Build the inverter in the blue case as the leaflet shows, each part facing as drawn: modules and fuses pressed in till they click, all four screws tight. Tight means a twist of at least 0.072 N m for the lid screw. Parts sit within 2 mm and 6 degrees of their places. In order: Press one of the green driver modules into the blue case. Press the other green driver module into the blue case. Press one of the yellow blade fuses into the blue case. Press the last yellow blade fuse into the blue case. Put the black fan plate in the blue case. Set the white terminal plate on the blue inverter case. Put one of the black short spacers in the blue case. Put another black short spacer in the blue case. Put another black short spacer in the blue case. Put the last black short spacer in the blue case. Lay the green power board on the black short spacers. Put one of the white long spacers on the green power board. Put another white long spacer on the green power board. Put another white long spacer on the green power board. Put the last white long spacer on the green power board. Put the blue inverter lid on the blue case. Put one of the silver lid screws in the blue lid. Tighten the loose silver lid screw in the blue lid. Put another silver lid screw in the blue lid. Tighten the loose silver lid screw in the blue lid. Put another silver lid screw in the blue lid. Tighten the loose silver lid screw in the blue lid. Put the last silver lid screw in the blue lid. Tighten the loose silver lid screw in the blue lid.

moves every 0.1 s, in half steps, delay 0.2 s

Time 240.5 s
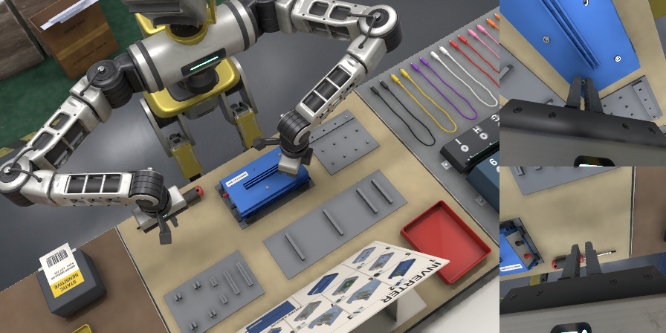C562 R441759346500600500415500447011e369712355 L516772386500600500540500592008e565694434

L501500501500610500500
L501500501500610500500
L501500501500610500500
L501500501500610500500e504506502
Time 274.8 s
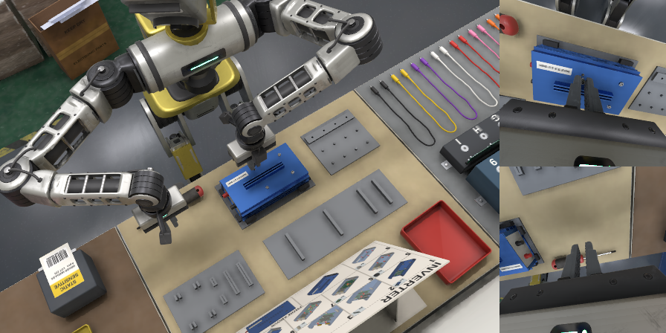C562 R441759346500600500415500447011e369712355 L491766389500600500579500561008e550686421

hold
hold
hold
L503512500
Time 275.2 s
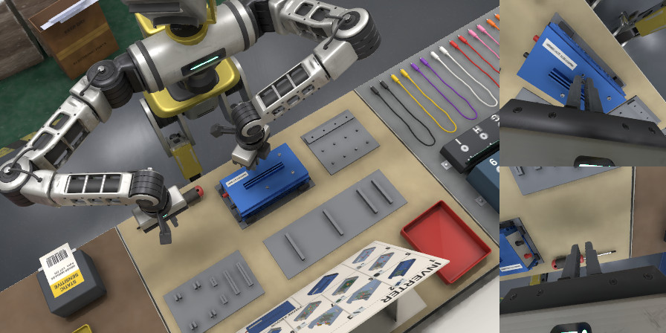C562 R441759346500600500415500447011e369712355 L491766389500600500547500588008e549683422

L503520500
L500518500
L499512499
L500510500
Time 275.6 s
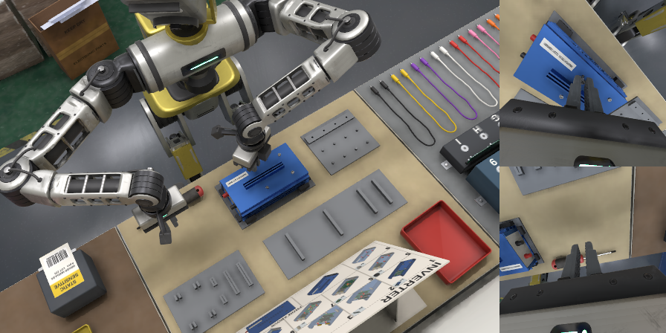C562 R441759346500600500415500447011e369712355 L491768390500600500547500588008e549684421

L500508500
hold
L500502500500498500500
hold
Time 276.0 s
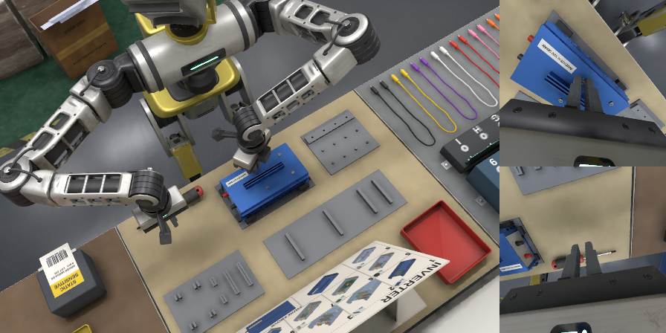C562 R441759346500600500415500447011e369712355 L491770389500600500547500588008e549685420

hold
L501504501
L501506501500508500500
L500504500500546500500
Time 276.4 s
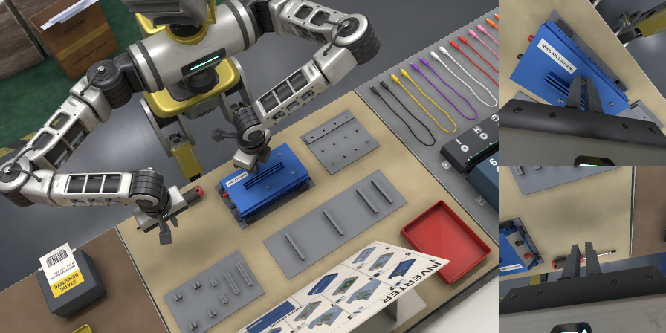C562 R441759346500600500415500447011e369712355 L491771389500600500546500589008e549686420

L501502501500588500500
L501502501500608500500e508514500
L501502501501612499500
L501502501501610499500
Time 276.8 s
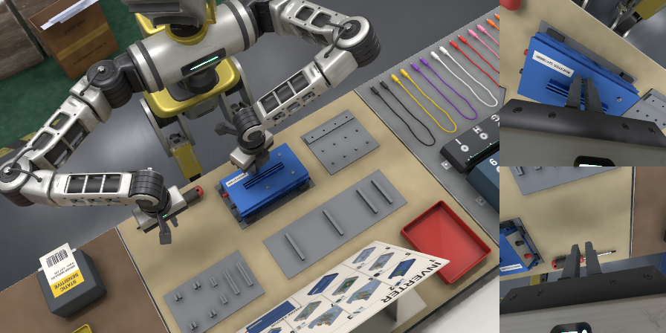C562 R441759346500600500415500447011e369712355 L491771389500600500573501568008e550688420

L503502500500610500500
L503502500500612500500
L503502500500612500500e506512500
L503502500500610500500
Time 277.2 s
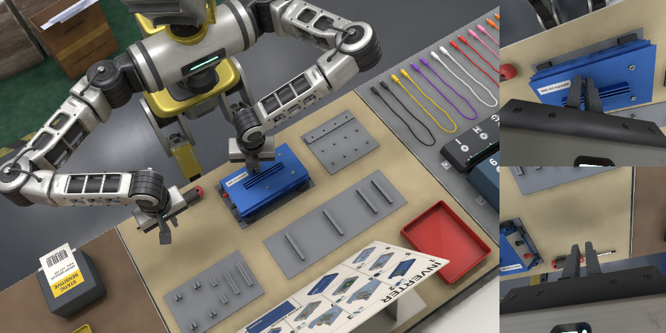C562 R440759346500600500415500447011e369712355 L491771389500600500600500491008e551691420

L503502500499610499500
L503502500499612499500
L503502500500612500500e503508500
L503502500500610500500
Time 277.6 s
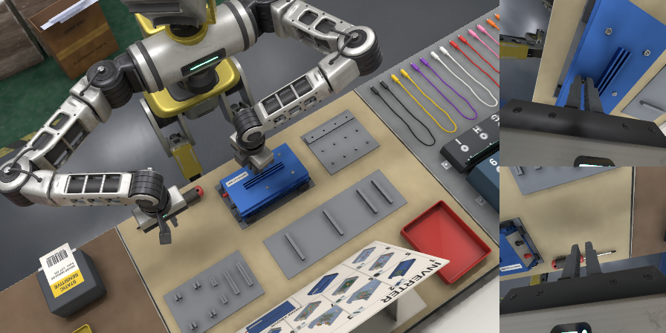C562 R440759346500600500415500447011e369712355 L491771389500600500560500420008e552694419

L503502500500610500500
L503502500500612500500
L503502500499612499500
L503502500499610499500e503506500
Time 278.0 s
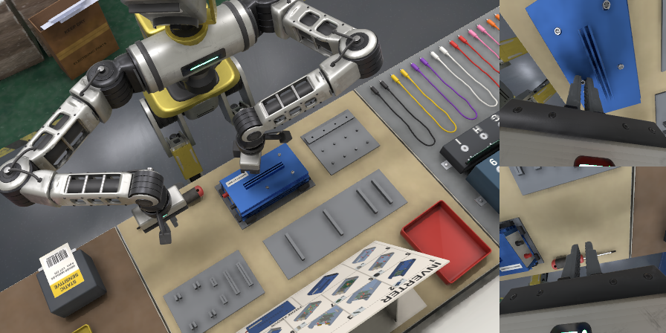C562 R440759346500600500415500447011e369712355 L491771389500600500481500402008e553697420

L503502500500610500500
L503502500500610500500
L503502500500612500500e504506502
L503502500500612500500
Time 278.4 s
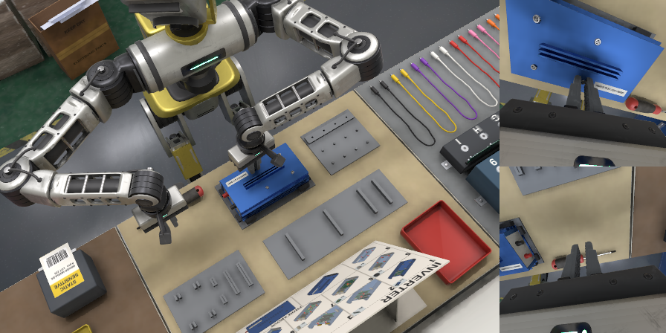C562 R441759346500600500415500447011e369712355 L491771390500600500414500448008e554699420

L501502499499602499500
L501502499499564499500
L501502499500524500500
hold
